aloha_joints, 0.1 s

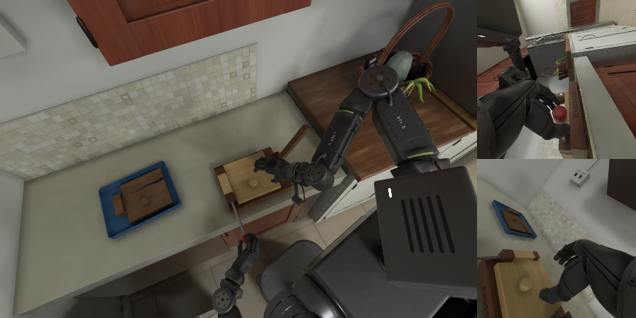R joints 104 29 -116 142 21 -79 107, 413 -4 144, 36 14 -92, 85 37 38, 57, tips 13 4 104, 18 74 105, 4 74 105, -11 74 102, -23 76 92. L joints -43 30 9 126 117 -51 -148, 300 164 3, 78 -44 -44, 26 87 -42, 35, tips 13 -15 104, 17 -63 105, 3 -63 105, -10 -63 103, -23 -65 92. Torso joints 757. Base. Camera 162 234 862, 43 -25 -87, -59 -80 -7
[-0.755, 0.526, 0.160, 2.201, 2.045, -0.888, -2.589, 0.44, 0.013, -0.015, 0.104, 0.017, -0.063, 0.105, 0.003, -0.063, 0.105, -0.010, -0.063, 0.103, -0.023, -0.065, 0.092, 1.812, 0.512, -2.026, 2.485, 0.359, -1.375, 1.869, 0.70, 0.013, 0.004, 0.104, 0.018, 0.074, 0.105, 0.004, 0.074, 0.105, -0.011, 0.074, 0.102, -0.023, 0.076, 0.092, 0.757, 0.000, 0.000, 0.000]

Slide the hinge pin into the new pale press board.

[-0.755, 0.526, 0.160, 2.202, 2.045, -0.888, -2.589, 0.18, 0.013, -0.026, 0.104, 0.017, -0.052, 0.105, 0.003, -0.051, 0.105, -0.010, -0.054, 0.103, -0.023, -0.054, 0.092, 1.812, 0.512, -2.026, 2.485, 0.359, -1.374, 1.869, 0.70, 0.013, 0.004, 0.104, 0.018, 0.073, 0.105, 0.004, 0.074, 0.105, -0.011, 0.073, 0.102, -0.023, 0.076, 0.092, 0.757, 0.000, 0.000, 0.000]
